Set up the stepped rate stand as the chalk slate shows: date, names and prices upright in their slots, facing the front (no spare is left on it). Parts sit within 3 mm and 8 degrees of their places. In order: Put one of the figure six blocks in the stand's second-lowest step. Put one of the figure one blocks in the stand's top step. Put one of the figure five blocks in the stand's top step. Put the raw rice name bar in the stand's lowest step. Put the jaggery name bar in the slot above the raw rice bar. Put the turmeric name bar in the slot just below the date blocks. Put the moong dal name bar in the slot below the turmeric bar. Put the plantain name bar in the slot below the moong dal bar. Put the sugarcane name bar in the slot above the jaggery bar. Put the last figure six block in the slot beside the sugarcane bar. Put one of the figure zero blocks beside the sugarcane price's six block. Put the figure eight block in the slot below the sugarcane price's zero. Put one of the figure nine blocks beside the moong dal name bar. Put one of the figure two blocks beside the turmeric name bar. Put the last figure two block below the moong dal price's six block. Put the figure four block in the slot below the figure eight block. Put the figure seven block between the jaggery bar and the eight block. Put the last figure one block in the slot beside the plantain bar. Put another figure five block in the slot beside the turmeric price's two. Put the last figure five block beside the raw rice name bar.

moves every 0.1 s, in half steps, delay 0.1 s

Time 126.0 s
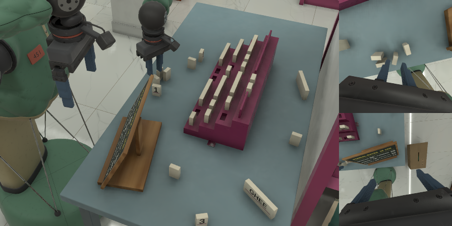C545 R455633404500600500477500403110e344594347 L490706507500600500424500435030e508625629

L500536504
L499540503e512522488
L499536503500498500500e510518489
L498524501500498500470e508514490
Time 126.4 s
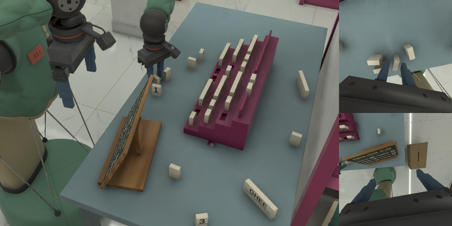C545 R456633404500600500477500403110e344594347 L491714507500600500424500435030e509628628

L497512502500500500500
hold
hold
L499498503
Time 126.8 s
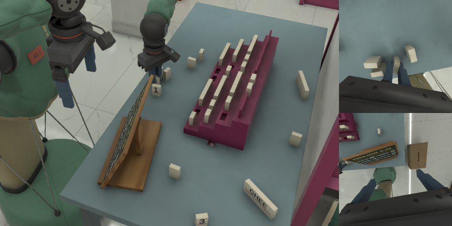C545 R455633404500600500477500403110e344594348 L490715507500600500424500435013e510629628

hold
L499494503
L498474501
L504450502500498500500
L528434504500482500500
